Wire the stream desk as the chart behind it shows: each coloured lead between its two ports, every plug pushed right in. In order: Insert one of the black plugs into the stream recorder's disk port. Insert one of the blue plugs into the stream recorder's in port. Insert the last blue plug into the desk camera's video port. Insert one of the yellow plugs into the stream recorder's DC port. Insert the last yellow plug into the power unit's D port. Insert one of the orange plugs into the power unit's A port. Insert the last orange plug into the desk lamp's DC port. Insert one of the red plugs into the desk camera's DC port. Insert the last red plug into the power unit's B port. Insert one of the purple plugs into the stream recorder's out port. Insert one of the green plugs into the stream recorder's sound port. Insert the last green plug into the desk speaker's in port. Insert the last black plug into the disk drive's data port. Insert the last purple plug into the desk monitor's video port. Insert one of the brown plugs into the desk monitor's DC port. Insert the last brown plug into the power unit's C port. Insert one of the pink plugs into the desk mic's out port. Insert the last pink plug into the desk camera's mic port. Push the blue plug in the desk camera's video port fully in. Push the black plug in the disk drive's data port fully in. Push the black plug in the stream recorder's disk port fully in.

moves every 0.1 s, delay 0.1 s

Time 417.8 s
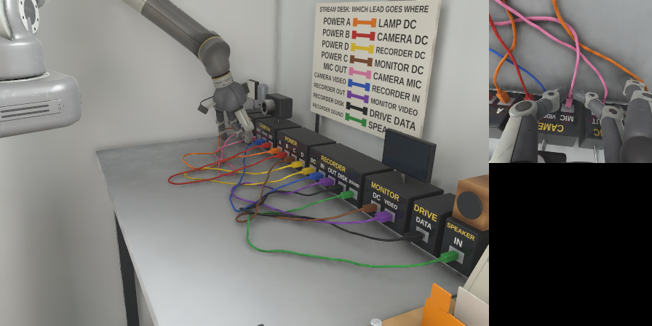C520 R500591563533594510456505590012t500480675i530600674m500516678r470599674e401470525

hold
Rt500504500m500496500
Rt500501500m500499500
Rt500505498i500499500m500492497r500499501
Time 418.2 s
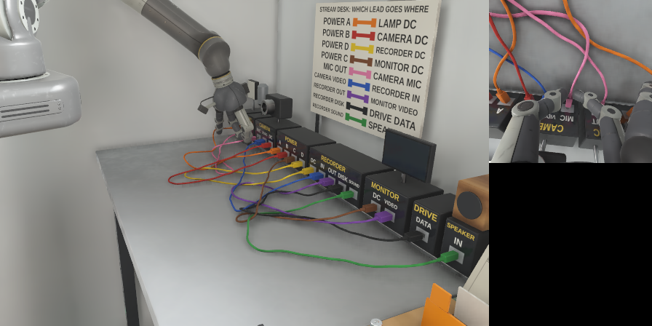C520 R500591563533594510456506590006t500484676i530624658m500513678r470624657e401470525

Rt500510496i500496503m500483493r500495504
Rt500516493i500493506m500475488r500492507
R500499500t500517493i500492506m500475487r500492507
R501498501i500492506r500492506
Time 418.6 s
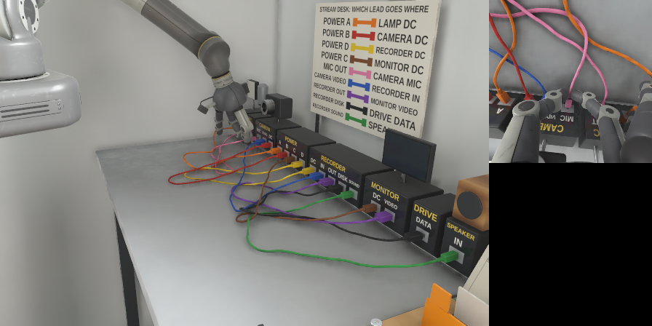C520 R500591562533594510456506590001t500485675i530619662m500510677r470619662e401470525

R503498501t500517492i500492506m500474486r500492506
R505499502t500517492i500492505r500492505
R506499503i500492505r500492505
R506500503i500492505
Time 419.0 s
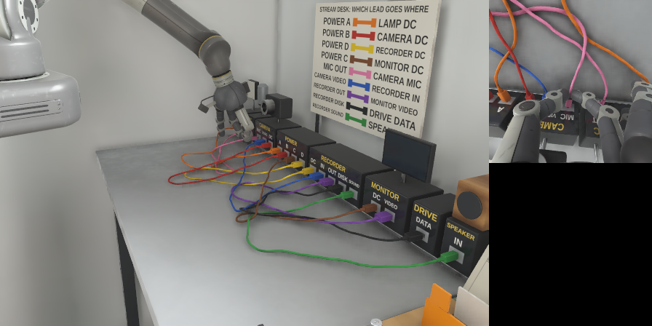C520 R500590563533594510457506590000t500486675i530609669m500510677r470609669e402470525

R507499503i500492505r500493504
R508499504i500492504r500493504
R509500504i500495502
R509500504
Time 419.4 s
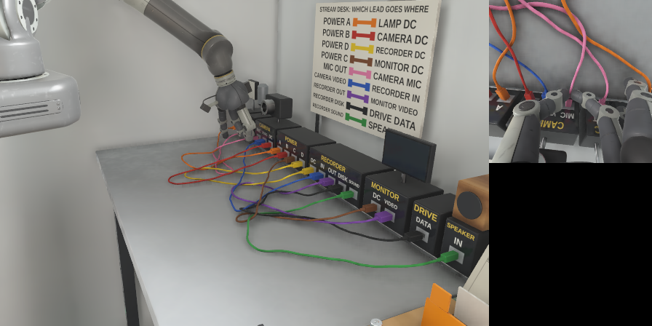C520 R502590564532594510456506590000t500486675i530599675m500510677r470602673e403471526

R508499504i500497501r500497501
hold
R508500504
Ri500498501r500497501
hold
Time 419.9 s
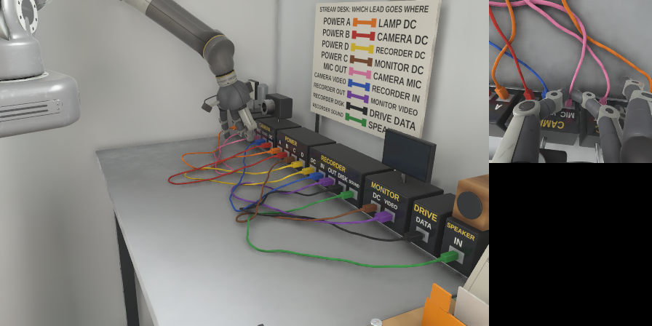C520 R502590563532594510456506590000t500486675i530596676m500510677r470598675e404471526

hold
R504500503
R501500501
R501500501t500512495i500508496m500482491r500507497
R501500501t500501499i500517491m500497498r500517491
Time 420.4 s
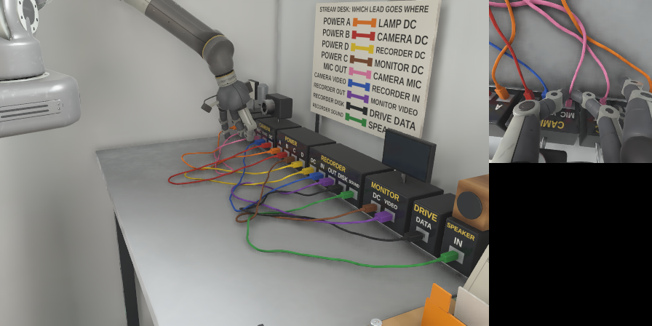C520 R502590563533594510457506590000t500486675i530595676m500510677r470596676e403471526

Rt500494501i500522487m500507501r500527483
Rt500493501i500520487m500509501
Rt500493501i500515489m500509501
Rt500495501i500509492m500505501r500505495
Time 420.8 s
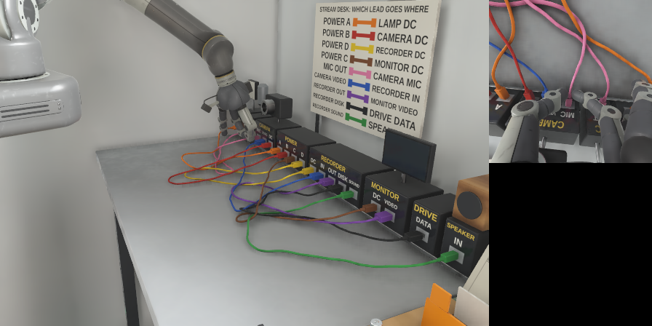C520 R502590564533594510456505590012t500481676i530618663m500516678r470621660e403471526

Rm500501500r500503497
Rt500501500i500504496r500503497
R498498499t500501500i500506494r500505496
R496495498
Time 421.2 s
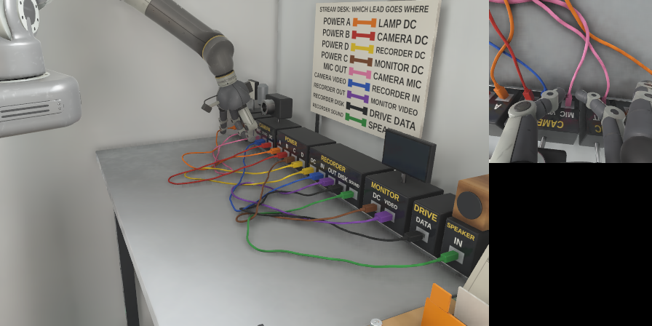C520 R502590564533594510456506590017t500479676i530620661m500519678r470621660e403471525

R491491496500500500500i500508493
R485488494i500508492r500501499
R478485490i500509491e484478492
R474483485500500501500t500498500i500507492m500502500e482473489
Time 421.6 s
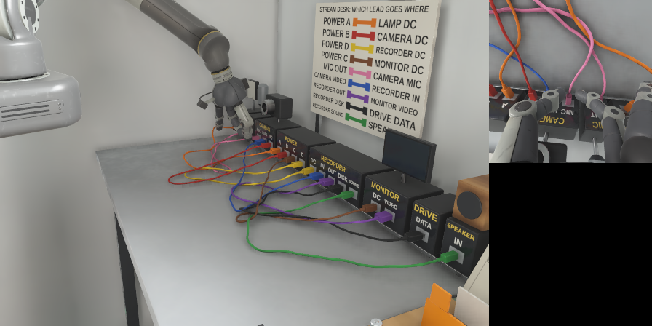C520 R497586562533594510457506590016t500479676i530623659m500519678r470625657e397464523

R474480478500500502500i500508491
R478476473500500503500t500496500i500505494m500504500
R481473470500500504500i500503497
R482473468499501504500t500496500i500502498m500503500
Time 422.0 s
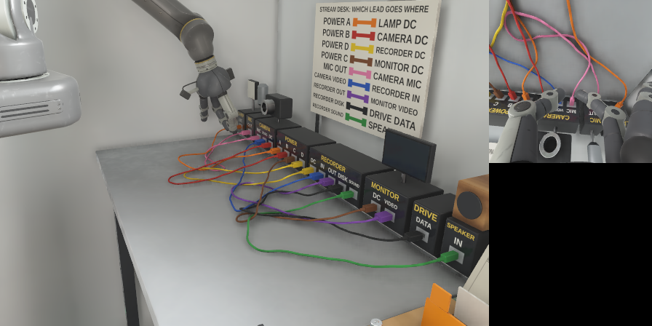C520 R487578553531594510457504590020t500478676i530625656m500521678r470625657e391454518

R481473467499501504500t500496500i500502498m500503500
R481472468499501504500t500496500i500502498m500503500
R482472468500502505500t500496500m500504500
R482473468500502505500i500502498
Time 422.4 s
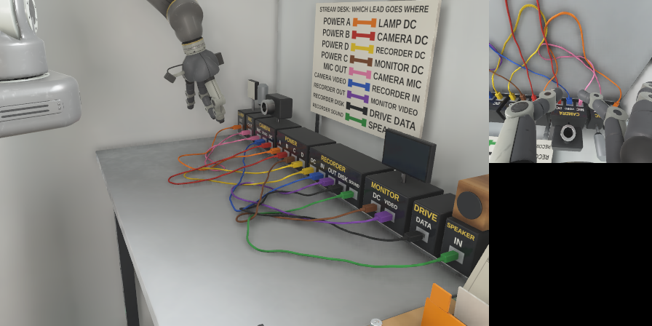C520 R479566539526596510458502591028t500473676i530624657m500524678r470625657e386439508

R482474469499501504500t500495500m500505500
R483475471499501503500i500502498m500504500
R487481477499501503500
R492488485i500502498
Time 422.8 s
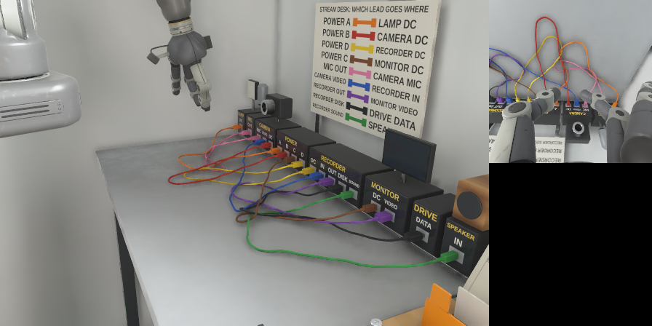C520 R470554525521597511459499591037t500469676i530624658m500529678r470625657e381426494

R497494493
R499498498499500501500
hold
hold
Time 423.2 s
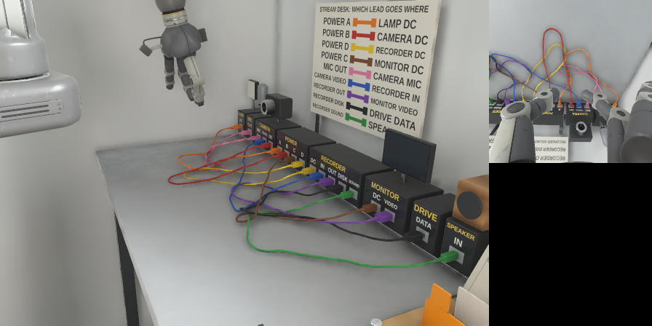C520 R468551521518598510459498591039t500467676i530623658m500530678r470625657e380423490

hold
hold
R503502502t500502500m500499500
R506504505
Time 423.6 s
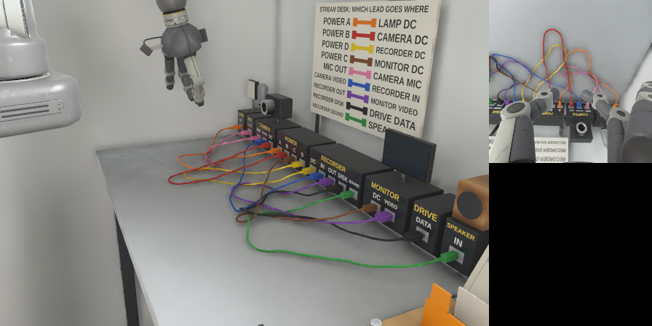C520 R468551521518598510460499591039t500468676i530623658m500530678r470625657e380424491

R510508509501499499500
R514513512502499499500i500501499
R517515515502499500500t500504499m500494499r500498502
R519516517502498500500t500504500m500496500r500499500
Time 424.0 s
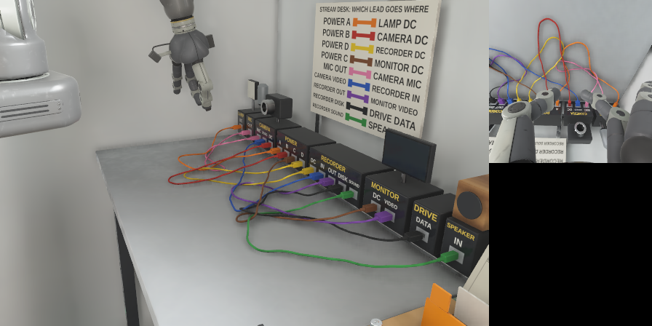C520 R473555526519598511459498591037t500469676i530623659m500529678r470625657e384426495

R521518519503498499500t500505499m500494499r500499501
R523520520503498499500t500510497i500498502m500487496r500496504
R525521521503498499500t500501500i500502498m500498500r500502498
R526522523504498499500t500506499i500500499m500492498r500500499
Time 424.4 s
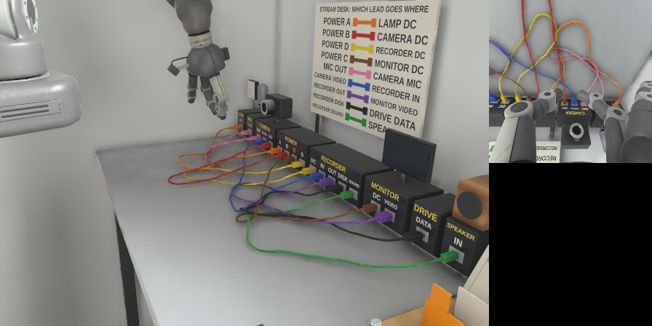C520 R484565536519597515456495589018t500477674i530621660m500518676r470621660e397436506

R526523523504497499500t500500501i500504496m500502502r500504497
R526523522504497499500t500502500i500503497m500497500r500501499
R525522522504498499500t500507498i500501499m500489497r500496504
R523521520503498499500t500499501i500505496m500501501r500501499
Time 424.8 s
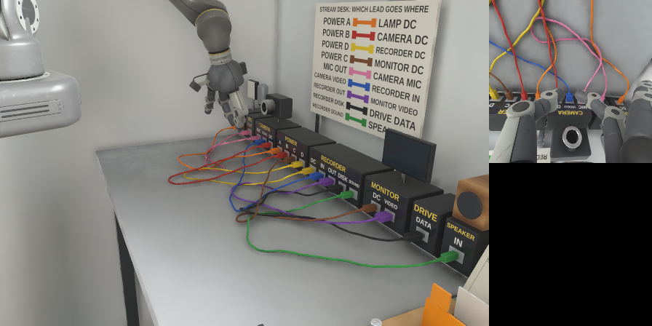C520 R496576546519596520452491587015t500478675i530619662m500516676r470623658e409446513

R520520516t500506498i500503497m500492497r500498502
R517519512502499499500t500499502i500506494m500505503r500503497
R511515507t500502499i500504497m500496499r500501499
R507508503t500508498i500501499m500488496r500496503
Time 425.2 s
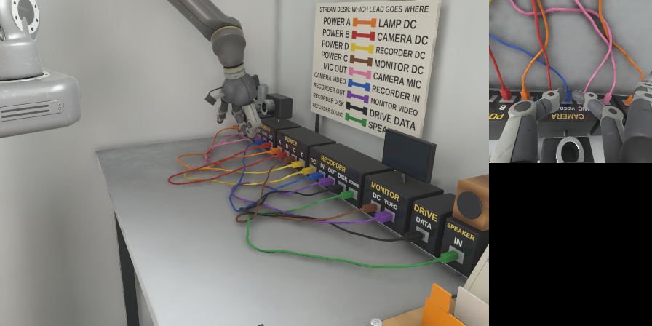C520 R503584552519596522451490587010t500481675i530620661m500514677r470623658e417454516

R503503501t500500501i500505496m500503501r500502498
Rr500502498
Rt500496502
Rm500505502
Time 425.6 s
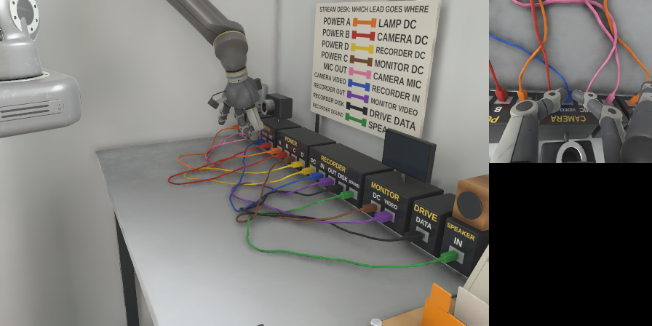C520 R504585552520595523451490586009t500482675i530624658m500514677r470624658e418455517

R500500500t500496501m500505501
R500502500
R501504500t500497500
R502506499m500501500
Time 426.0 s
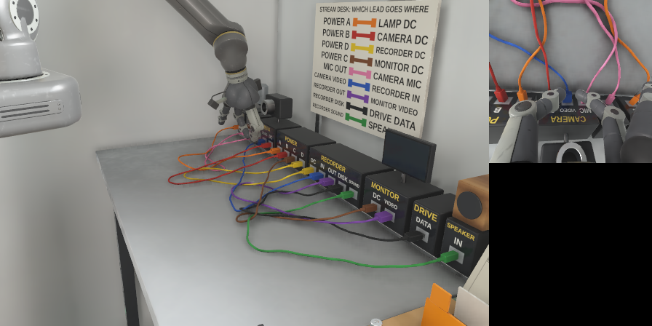C520 R504586552520595523451490586017t500479676i530624657m500520678r470624657e418455517

R501506499
R501506500
R501507500
R500507500
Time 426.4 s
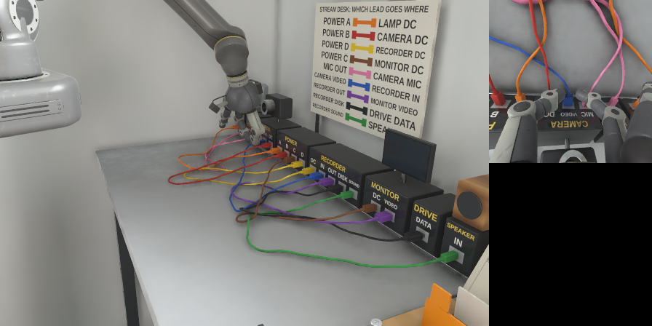C520 R505589552520595523451490586019t500478676i530624657m500520678r470624657e420458517

R500505501t500504500m500495500
hold
R501500501t500504500m500495500
R502499502t500501500m500498499
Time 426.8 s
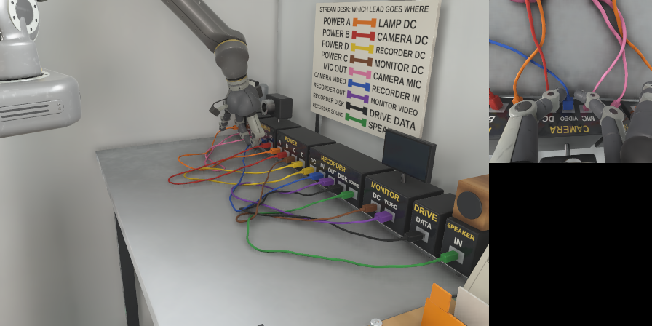C520 R505591553520595523451490586012t500481676i530624657m500516678r470624657e420459518

R503498502t500505499i500498502m500491497r500498502
R504499503t500511496i500495505m500484493r500494505
R505499503t500515494i500493506m500478490r500493506
R506499504t500512496i500492507m500486494r500492506
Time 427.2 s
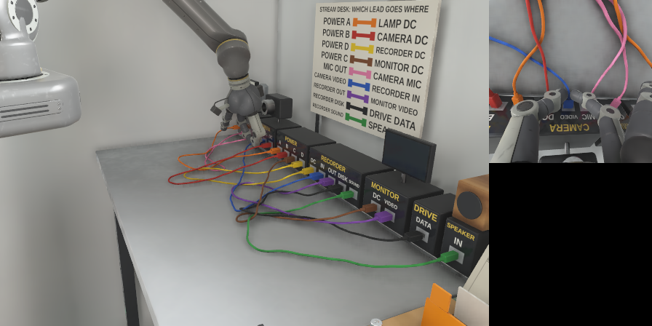C520 R506590553520595522451490587001t500484675i530620661m500508675r470620661e420459518

R507499505t500508497i500492506m500491497r500492506
R508499506i500492506m500492497r500492506
R509499506t500507498i500493505m500493498r500492505
R509499506t500506498i500497502m500494498r500492505
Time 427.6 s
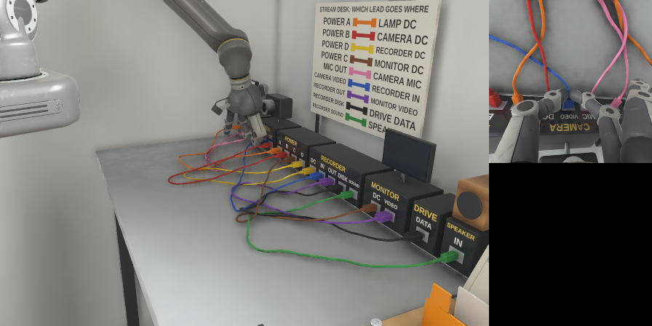C520 R506590553519596522451490587001t500484675i530609669m500509676r470612667e421460518

Rr500492505
R509499506t500505498m500495498r500492505
Rt500505499m500496499r500492505
Rt500504499r500492504
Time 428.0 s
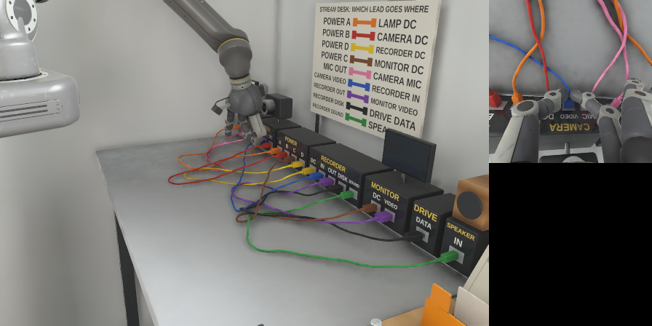C520 R506590553519596522451490587002t500484675i530605672m500509676r470603672e421460518

R509498507501501499500i500503498r500495502
R509498508501503499500i500504497m500497499
R508498508501503499500r500501499
R508499508501503499500t500503499i500505496m500498499r500503499
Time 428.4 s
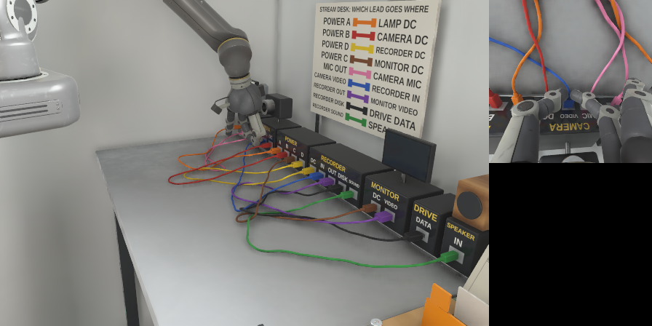C520 R506590554519596521454490588002t500484675i530605672m500509676r470597675e420461519

R508500508i500507495r500505498
R509500507m500498500r500505498
R509500506501500499500t500505499m500497499
Rt500506498i500505497m500495498r500499500
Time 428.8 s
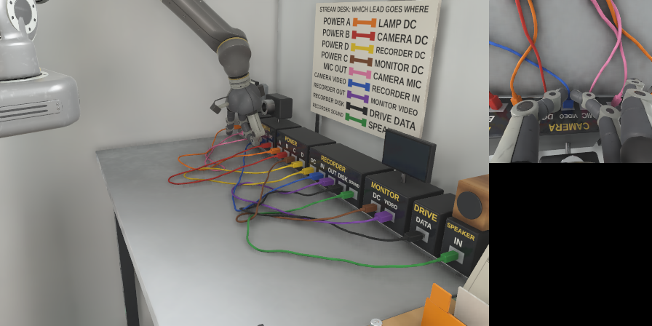C520 R506590554520596521456490589003t500483675i530606671m500509676r470601673e420461519

R509499505i500503498r500496501
Ri500502499r500495502
Rm500496499r500496502
hold
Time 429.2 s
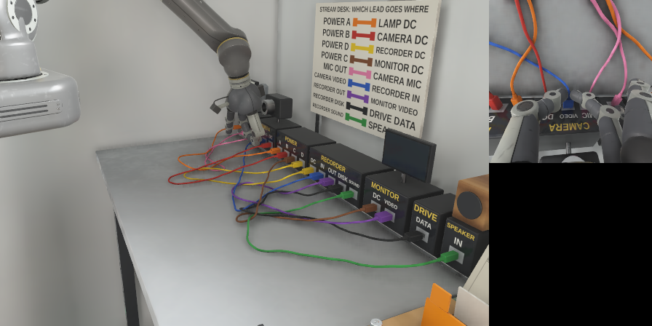C520 R506590554520596521457490590002t500483675i530609669m500509676r470597675e420461519

hold
R505500504
R502500502i500501499r500499501
R501500502t500503499i500505496m500499499r500507497
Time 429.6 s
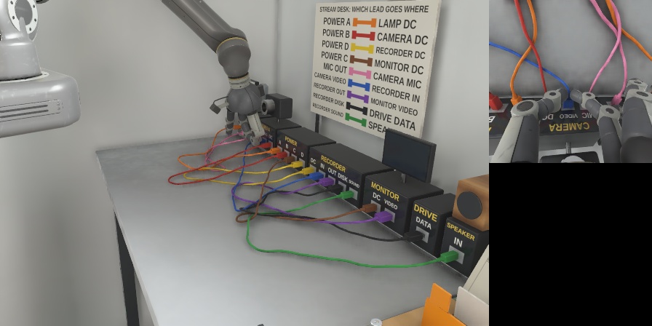C520 R506590554520596521457489590002t500484675i530607671m500509676r470596676e419460519

Rt500499500i500506496m500505501r500517491
Rt500496501i500515489m500509502r500517490
Rt500495501m500510502r500516489
Rt500495501i500509493m500507501r500512490
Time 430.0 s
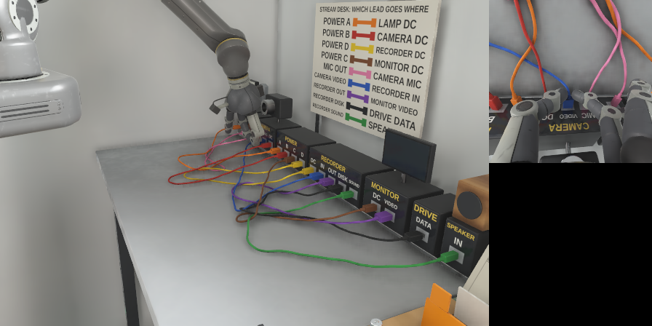C520 R505590554520596521457489589011t500482675i530617664m500516678r470613666e419460519

Rt500495501i500505496r500512490
Ri500505495m500501500
R502499500t500494501m500502500
R499496498i500504496
